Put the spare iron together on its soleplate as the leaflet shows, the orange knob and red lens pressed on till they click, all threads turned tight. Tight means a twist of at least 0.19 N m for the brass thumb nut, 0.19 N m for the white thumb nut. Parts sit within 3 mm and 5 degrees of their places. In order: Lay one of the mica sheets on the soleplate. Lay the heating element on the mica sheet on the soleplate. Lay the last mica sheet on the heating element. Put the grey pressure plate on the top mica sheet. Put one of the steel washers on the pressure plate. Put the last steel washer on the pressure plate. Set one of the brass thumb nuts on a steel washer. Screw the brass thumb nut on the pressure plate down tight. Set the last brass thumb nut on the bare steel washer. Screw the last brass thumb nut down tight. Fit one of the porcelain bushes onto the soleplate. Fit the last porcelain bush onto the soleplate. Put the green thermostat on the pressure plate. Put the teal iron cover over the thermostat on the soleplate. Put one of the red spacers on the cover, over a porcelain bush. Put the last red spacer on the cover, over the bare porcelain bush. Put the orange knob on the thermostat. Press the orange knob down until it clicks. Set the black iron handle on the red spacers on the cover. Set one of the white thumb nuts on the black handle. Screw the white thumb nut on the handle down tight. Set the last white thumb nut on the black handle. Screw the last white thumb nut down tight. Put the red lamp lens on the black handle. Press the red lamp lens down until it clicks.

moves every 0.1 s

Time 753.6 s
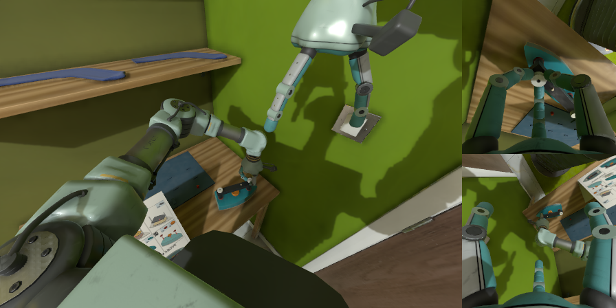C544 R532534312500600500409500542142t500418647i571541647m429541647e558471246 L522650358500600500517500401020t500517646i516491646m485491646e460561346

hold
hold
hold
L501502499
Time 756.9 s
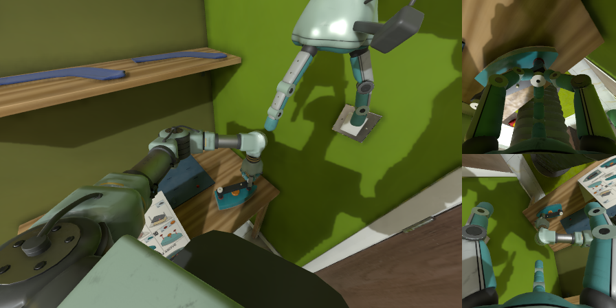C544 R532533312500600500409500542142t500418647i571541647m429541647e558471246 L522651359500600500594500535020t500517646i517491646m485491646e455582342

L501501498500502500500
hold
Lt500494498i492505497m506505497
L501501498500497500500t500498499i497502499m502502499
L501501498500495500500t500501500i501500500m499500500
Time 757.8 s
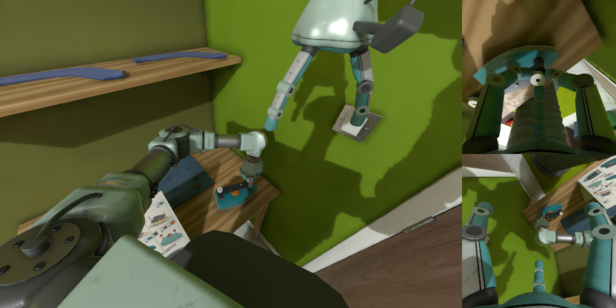C544 R532533312500600500409500542142t500418647i571541647m429541647e558471246 L522650358500600500592500539027t500521646i520489647m482489646e455581342

L500498499500475500500t500503500m498499500
L500499499500451500500m498499500
L500500499500434500500i501499500
L500501499500427500500t500501500
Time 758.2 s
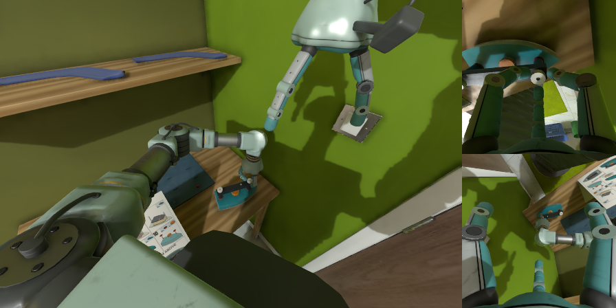C544 R532533312500600500409500542142t500418647i571541647m429541647e558471246 L522650358500600500566500576031t500523646i521488647m480488646e455579343

L500500499500425500500
L500500498500425500500
L500500498500425500500
L500500499500425501500e506485503
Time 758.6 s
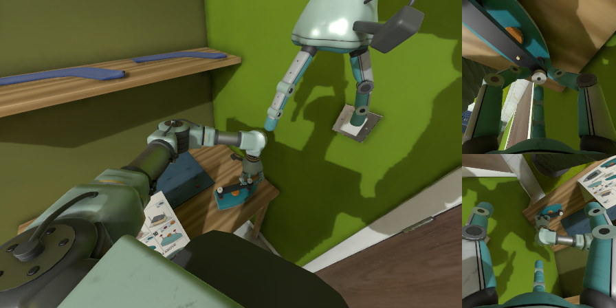C544 R532533312500600500409500542142t500418647i571541647m429541647e558471246 L522649358500600500482500598032t500524646i521488647m479488646e455575344

L501501499500425500500
L501500499500425500500
L501501498500426500500
L500500498500426500500
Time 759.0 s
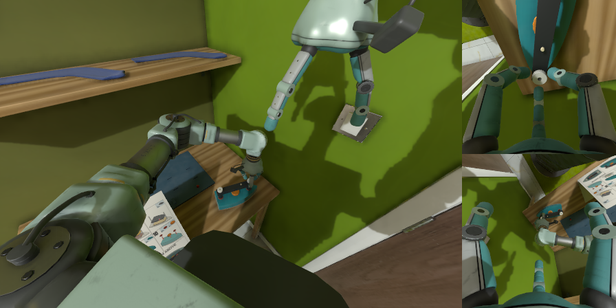C544 R532533312500600500409500542142t500418647i571541647m429541647e558471246 L522650358500600500412500548033t500524646i521488647m479488646e456571345

L500501499500425500500
L500500499500425500500
L500500499499425500500e508484502
L500500499500425500500
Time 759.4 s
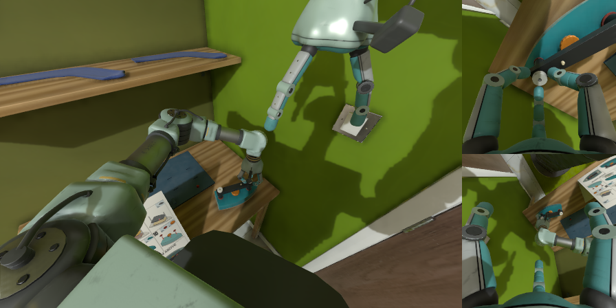C544 R532533312500600500409500542142t500418647i571541647m429541647e558471246 L522650358500600500408500461033t500524646i521488647m479488646e458567345

L500501499500425500500
L500502498500429500500
L500501498500450500500
L500501499
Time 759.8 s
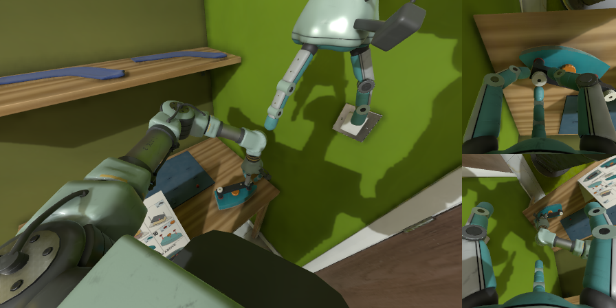C544 R532533312500600500409500542142t500418647i571541647m429541647e558471246 L522650358500600500466500406033t500524646i521488647m479488646e460562346

hold
L500500499500499500500
hold
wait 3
L499501498
